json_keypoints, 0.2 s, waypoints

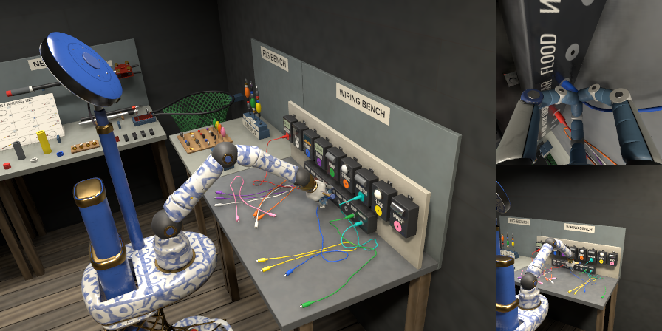R 747 26 864, 59 28 -76, -81 20 -56, 1, tips 0 -9 131, 8 0 135, -8 0 135. Base. Camera -45 -1334 1930, 28 83 -49, 92 -37 -10
{"arm": {"points": [675.6, -7.0, 954.3, 755.0, 24.4, 869.3, 738.2, 28.5, 857.7], "thumb": [0.0, -9.1, 130.8], "index": [8.1, 0.2, 135.1], "middle": [-8.0, 0.2, 135.1]}, "base": [0.0, 0.0, 0.000]}

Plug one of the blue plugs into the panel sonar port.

{"arm": {"points": [672.1, -6.7, 954.3, 753.8, 24.3, 870.9, 732.1, 29.5, 855.9], "thumb": [0.0, 0.4, 123.3], "index": [-14.8, -8.8, 114.7], "middle": [14.8, -8.9, 114.8]}}
